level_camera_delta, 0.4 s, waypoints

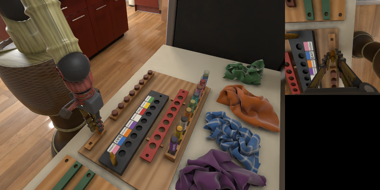R -194 527 370, -1 100 1, -87 -1 50, 16. Camera 595, -3 70 71, 100 4 0

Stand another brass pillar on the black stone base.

R525456525500500500493
